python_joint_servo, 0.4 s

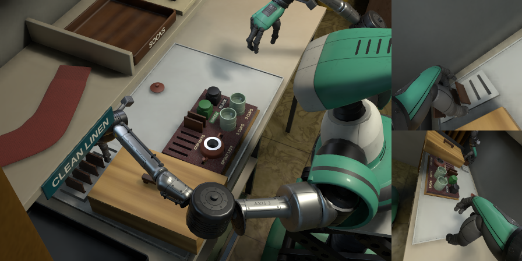R joints -7 80 60 121 116 -89 -23, 412 -322 958, 0 0 -100, 58 82 0, 62, tips 15 8 124, 24 85 125, 6 85 125, -10 40 66, -22 39 59. L joints 121 38 -98 66 82 -60 28, 752 226 875, -1 0 -100, -100 7 1, 51, tips 15 -2 124, 15 -91 125, 6 -43 74, -10 -40 66, -21 -39 60. Torso joints 103. Base. Camera 202 840 1866, 24 -61 -76, -93 -36 0
right.servo_j([-0.127, 1.404, 1.046, 2.106, 2.033, -1.551, -0.406])
right.gripper.move(0.062)
right.move_thumb(0.015, 0.008, 0.124)
right.move_index(0.024, 0.085, 0.125)
right.move_middle(0.006, 0.085, 0.125)
right.move_ring(-0.010, 0.040, 0.066)
right.move_little(-0.022, 0.039, 0.059)
left.servo_j([2.113, 0.659, -1.703, 1.156, 1.438, -1.055, 0.486])
left.gripper.move(0.051)
left.move_thumb(0.015, -0.002, 0.124)
left.move_index(0.015, -0.091, 0.125)
left.move_middle(0.006, -0.043, 0.074)
left.move_ring(-0.010, -0.040, 0.066)
left.move_little(-0.021, -0.039, 0.060)
torso.move(0.103)
base.move(0.000, 0.000, 0.000)

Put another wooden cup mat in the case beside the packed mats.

right.move_little(-0.021, 0.040, 0.059)
left.servo_j([2.105, 0.663, -1.702, 1.160, 1.434, -1.045, 0.488])
left.move_thumb(0.015, -0.001, 0.124)
left.move_index(0.015, -0.092, 0.125)
left.move_ring(-0.010, -0.040, 0.065)
